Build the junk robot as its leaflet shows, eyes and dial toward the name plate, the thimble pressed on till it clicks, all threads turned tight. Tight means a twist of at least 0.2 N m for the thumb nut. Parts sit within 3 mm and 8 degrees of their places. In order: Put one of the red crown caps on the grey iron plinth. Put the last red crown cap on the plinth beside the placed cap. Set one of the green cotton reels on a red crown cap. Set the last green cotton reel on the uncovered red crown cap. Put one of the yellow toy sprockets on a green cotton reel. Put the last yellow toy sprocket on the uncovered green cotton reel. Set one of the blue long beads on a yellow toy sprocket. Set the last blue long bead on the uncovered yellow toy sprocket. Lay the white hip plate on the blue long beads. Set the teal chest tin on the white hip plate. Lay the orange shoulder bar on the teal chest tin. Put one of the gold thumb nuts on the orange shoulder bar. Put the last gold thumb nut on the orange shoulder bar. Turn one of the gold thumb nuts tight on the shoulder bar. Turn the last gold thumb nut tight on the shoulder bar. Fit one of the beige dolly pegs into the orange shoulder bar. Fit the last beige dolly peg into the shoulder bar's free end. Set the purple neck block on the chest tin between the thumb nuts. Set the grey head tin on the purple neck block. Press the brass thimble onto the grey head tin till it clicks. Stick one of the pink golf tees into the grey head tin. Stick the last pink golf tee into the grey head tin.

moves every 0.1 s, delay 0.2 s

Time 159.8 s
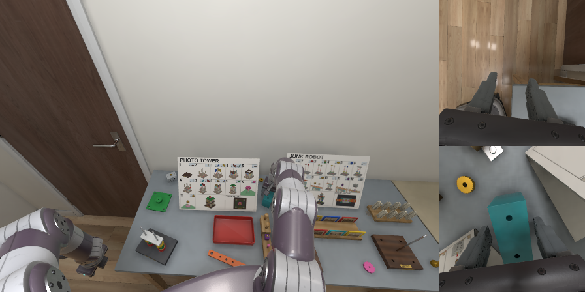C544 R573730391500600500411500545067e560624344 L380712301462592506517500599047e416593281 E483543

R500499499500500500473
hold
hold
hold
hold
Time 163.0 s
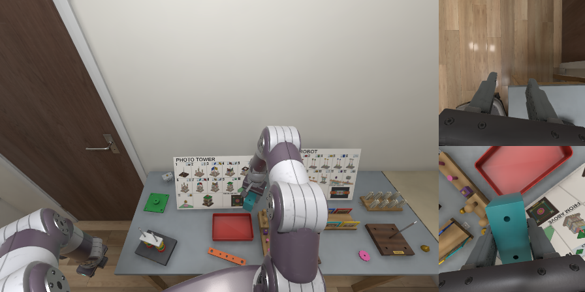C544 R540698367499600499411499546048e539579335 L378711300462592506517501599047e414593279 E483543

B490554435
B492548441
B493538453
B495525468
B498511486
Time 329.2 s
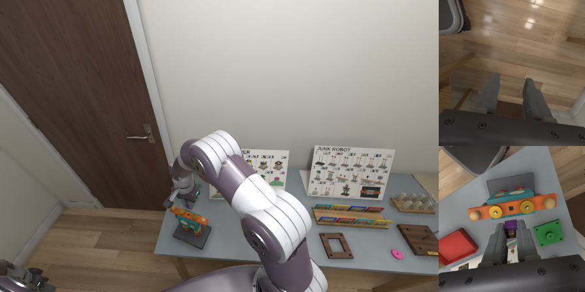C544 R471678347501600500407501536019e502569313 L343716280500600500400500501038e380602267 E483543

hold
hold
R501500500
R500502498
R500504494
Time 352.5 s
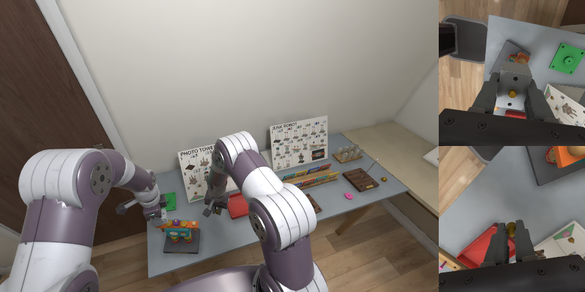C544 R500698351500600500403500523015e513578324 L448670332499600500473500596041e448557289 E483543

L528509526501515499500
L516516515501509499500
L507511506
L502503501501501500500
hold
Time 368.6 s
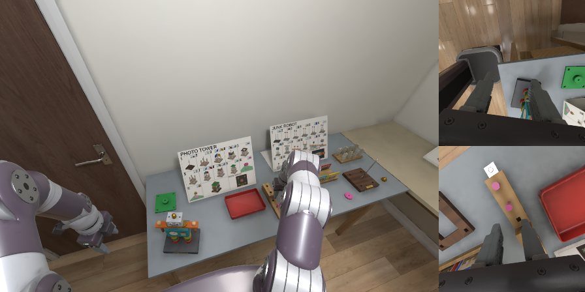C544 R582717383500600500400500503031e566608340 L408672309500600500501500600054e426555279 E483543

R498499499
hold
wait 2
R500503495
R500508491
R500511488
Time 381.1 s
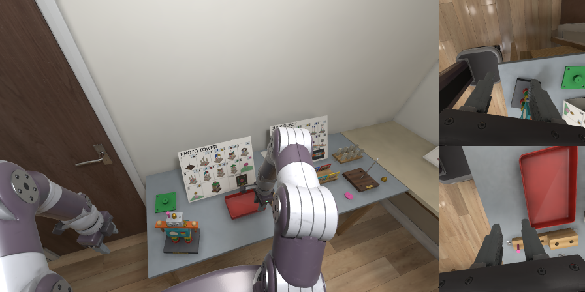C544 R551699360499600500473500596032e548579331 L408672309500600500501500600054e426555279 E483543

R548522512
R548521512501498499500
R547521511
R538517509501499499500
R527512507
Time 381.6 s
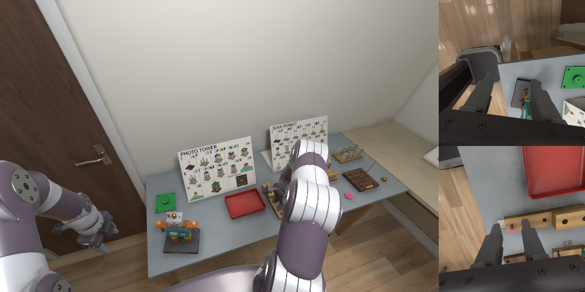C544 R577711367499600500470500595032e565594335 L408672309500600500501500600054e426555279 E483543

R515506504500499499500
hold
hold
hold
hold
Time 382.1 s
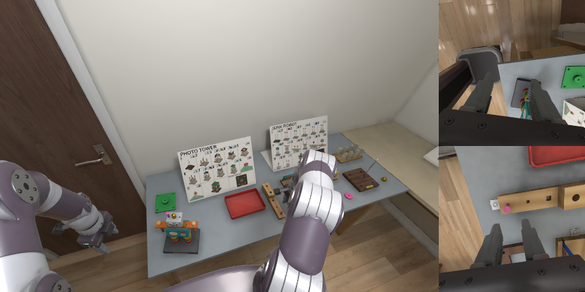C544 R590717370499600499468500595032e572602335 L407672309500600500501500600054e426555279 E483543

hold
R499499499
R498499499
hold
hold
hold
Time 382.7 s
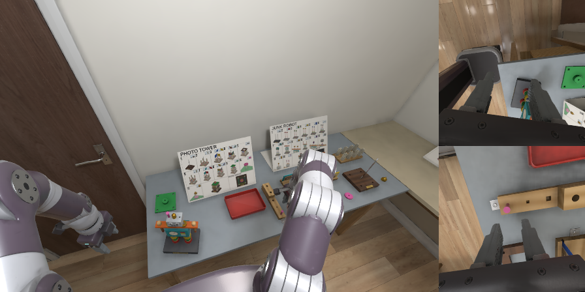C544 R589717370500600500468500595032e572602335 L407672309500600500501500600054e426555279 E483543

R496503497
R493508495
R492511493
R492513493
R493514495
R496512496
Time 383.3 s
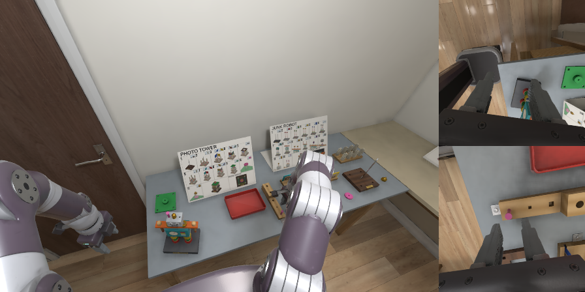C544 R587720369500600500468500595032e571604336 L407672309500600500501500600054e426555279 E483543

R498509497
R499506498
hold
hold
hold
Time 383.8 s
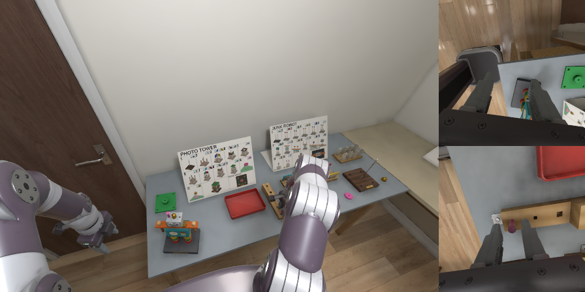C544 R585727367500600500468500595032e571609336 L407672309500600500501500600054e426555279 E483543

R499499499501500500468
hold
hold
hold
hold
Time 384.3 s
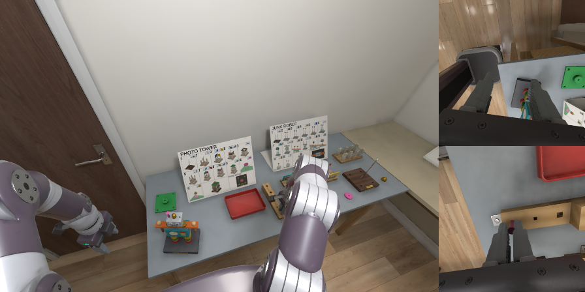C544 R585727367500600500468500595011e571609336 L407672309500600500501500600054e426555279 E483543

hold
R500492499
R500483499
R497470499
R491461497
R477461493499501500500
R463466489499502500500
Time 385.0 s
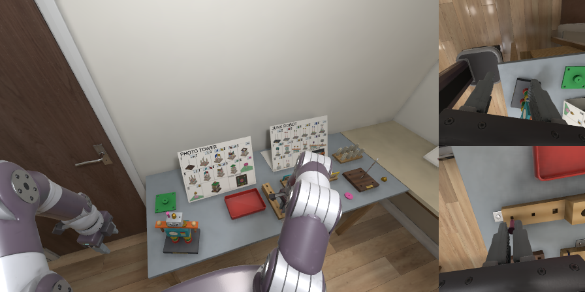C544 R584720367500600501468499595011e570603335 L407672309500600500501500600054e426555279 E483543

R455471487499502500500
R452474486499502500500
R451476486500502501500
R451478485500502501500
R451478485499502501500
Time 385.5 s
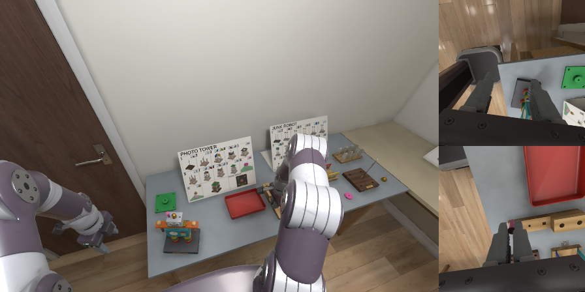C544 R566703362501600500471500596011e557583332 L408672309500600500501500600054e426555279 E483543

R451478486499502501500
R451478486500502501500
R451478486500502501500
R451478486499502501500
R451478486499502501500
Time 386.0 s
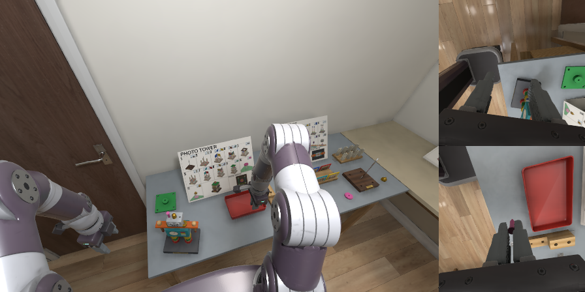C544 R540691355501600501475499597011e540571325 L408672309500600500501500600054e426555279 E483543

R451478486499502501500
R451479486500502501500
R452479486500502501500
R451478486499502501500
R451478486499502501500
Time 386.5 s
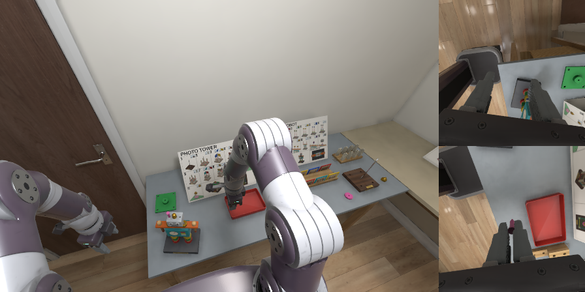C544 R513680348501600501478499598011e524562315 L408672309500600500501500600054e426555279 E483543

R451478487500502501500
R451478486499502500500
R451478486499502500500
R451479487500502501500
R453479487500502501500
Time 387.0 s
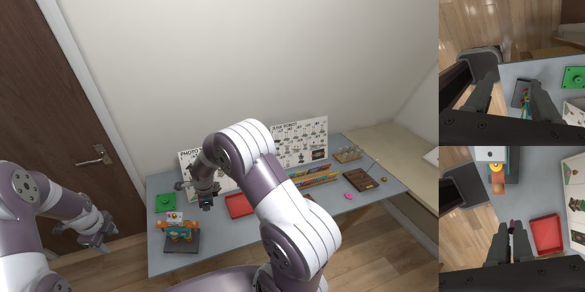C544 R487668340501600501482500598011e513556306 L408672309500600500501500600054e426555279 E483543

R462483488
R472487491499501501500
R485493495
hold
hold
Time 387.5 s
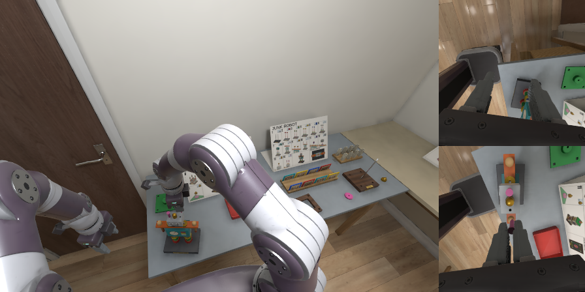C544 R466658334501600500485500599011e505556300 L408672309500600500501500600054e427555279 E483543

hold
hold
hold
R502499499
hold
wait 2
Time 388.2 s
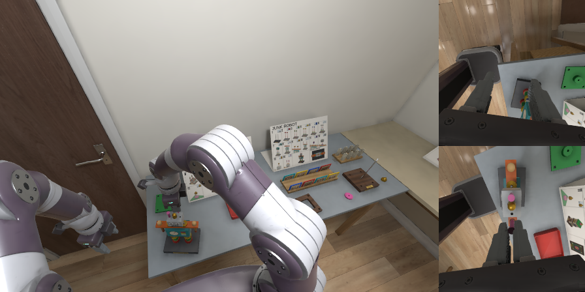C544 R464658334500600500485500599011e504556300 L408672309500600500500500600054e427555279 E483543

R501504499
R501509499
R501511499
R501511499
R501508499
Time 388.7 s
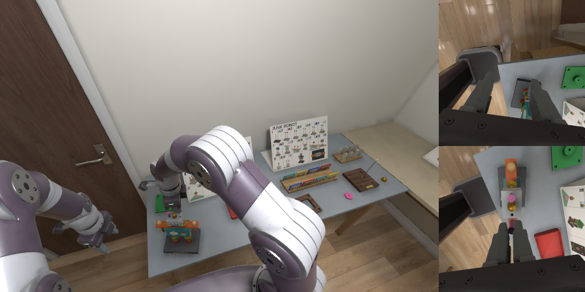C544 R464661334500600500485500599011e504557301 L408672309500600500501500600054e427555279 E483543

R501505499
hold
hold
hold
R502502499
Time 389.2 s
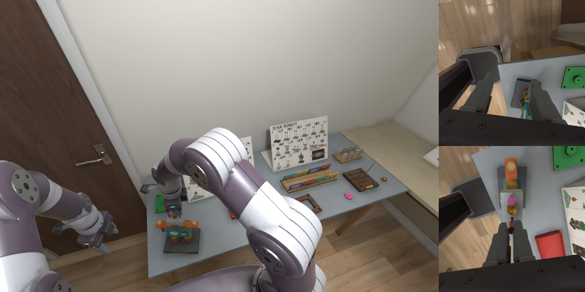C544 R464664334500600500485500599011e502559302 L408672309500600500501500600054e427555279 E483543

R502504499
R502505499
R502505499
R502505499
R502504499
R501502499
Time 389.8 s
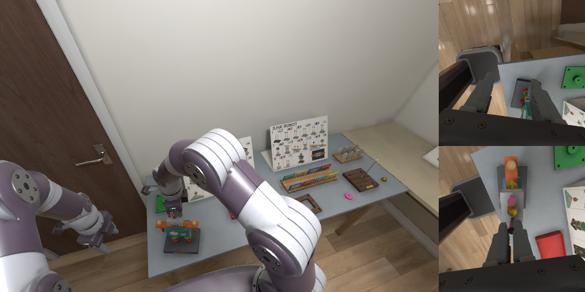C544 R465666334500600500485500599011e502560302 L408672309500600500501500600054e427555279 E483543

hold
hold
hold
R501501499
R501502499
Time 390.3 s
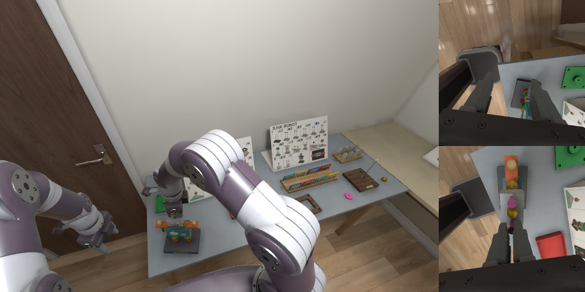C544 R465668333500600500485500599011e501560303 L408672309500600500501500600054e427555279 E483543

hold
R501500499
hold
hold
R501501499
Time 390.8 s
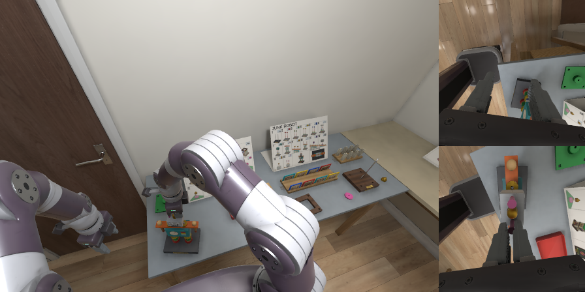C544 R465669333500600500485500599011e501561303 L408672309500600500501500600054e427555279 E483543

R501502499
R501503499
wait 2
R501500499
R501497499
hold
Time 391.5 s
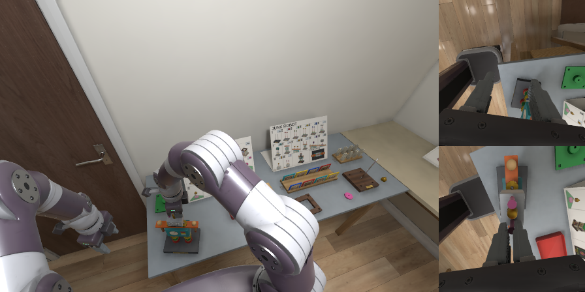C544 R464669334500600500485500599011e500561303 L408672309500600500501500600054e426555279 E483543

hold
hold
hold
hold
R501499500501500500510
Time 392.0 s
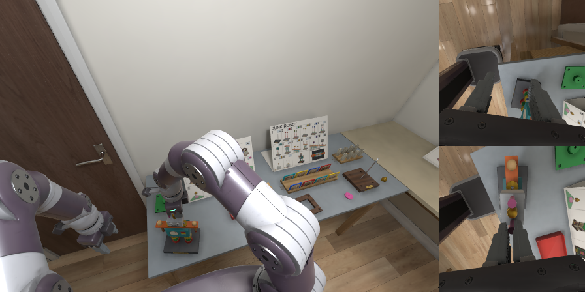C544 R465668333500600500485500599011e501561303 L408672309500600500501500600054e427555279 E483543

R501499500501500500504
R501499499
hold
hold
hold
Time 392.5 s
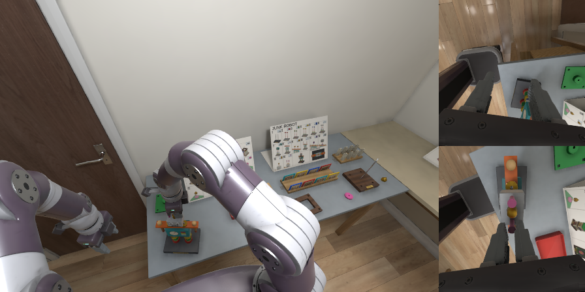C544 R465668333500600501485499599015e501560302 L408672309500600500501500600054e427555279 E483543

R502490499500500500520
R504482500
R507479500
R508482500
R506489500
hold
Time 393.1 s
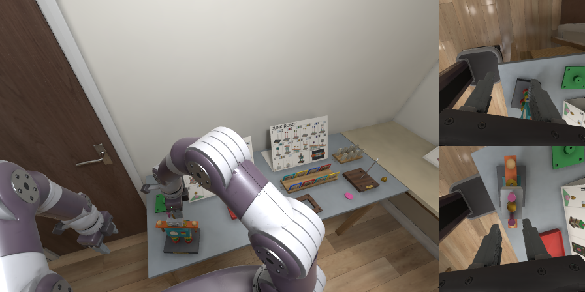C544 R466662334500600501485499599035e504557301 L408672309500600500501500600054e427555279 E483543

hold
hold
R507494494500500500530
R513487488
R520480482
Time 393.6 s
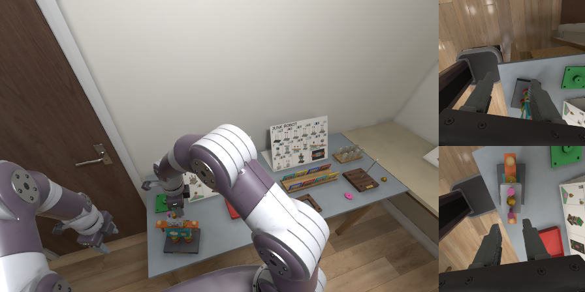C544 R467659334500600501485500599035e505556300 L408672309500600500501500600054e427555279 E483543

R524475478
R527473477
R527474477
R526474477
R525474477e527482476 Le500500499
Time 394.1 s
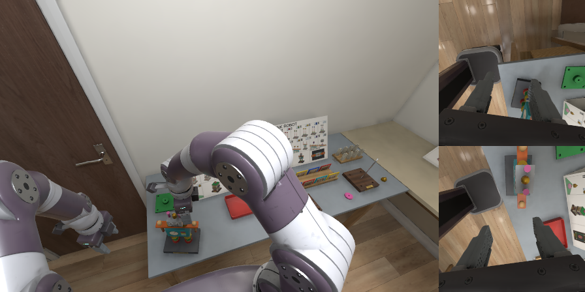C544 R477649325500600501485499599065e517546290 L408672309500600500500500600054e426555279 E483543

R522479480
R516485486
R509492492
hold
hold
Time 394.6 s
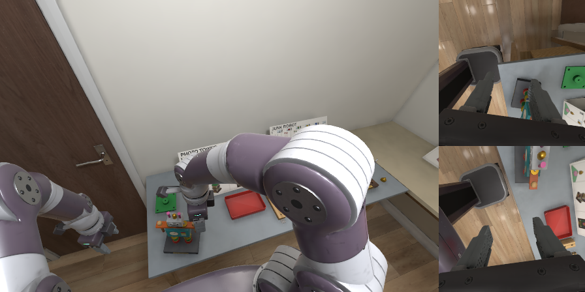C544 R489639315500600501485499599065e530540278 L408673309500600500501500600054e426556279 E483543

hold
hold
R501499499
hold
hold
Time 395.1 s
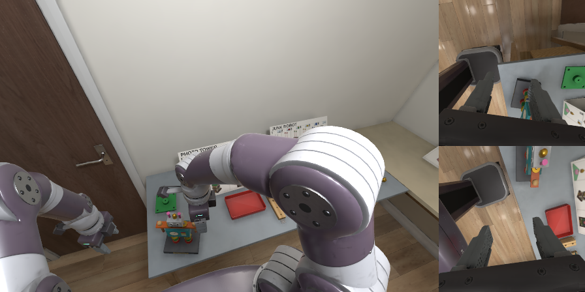C544 R489638314500600501485499599065e531539278 L408673309500600500501500600054e427556279 E483543

hold
hold
hold
hold
hold
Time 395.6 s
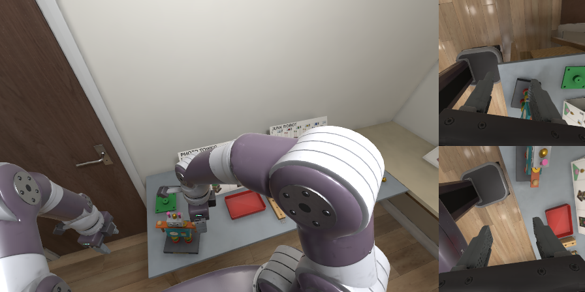C544 R489638314500600501485500599065e531539278 L408673309500600500501500600054e426556279 E483543

hold
hold
hold
hold
hold
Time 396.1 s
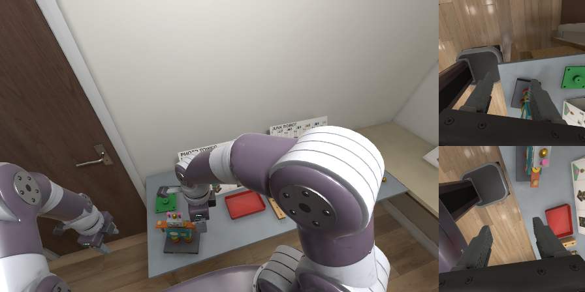C544 R489638314500600501485500599065e531539278 L408673309500600500501500600054e426556279 E483543

done
